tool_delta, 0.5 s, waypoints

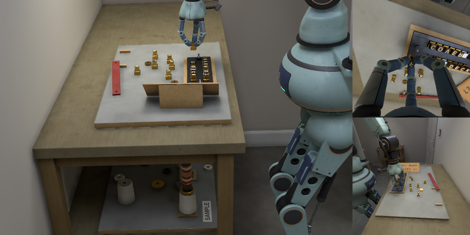R 32 630 1661, -1 100 1, -26 0 -96, 11, tips 0 -12 146, 13 7 146, -13 7 147. Base. Camera 722, -2 49 87, 100 4 0

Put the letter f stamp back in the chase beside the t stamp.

R514565514499500475489t500503498i493498497m508498497 B500500500
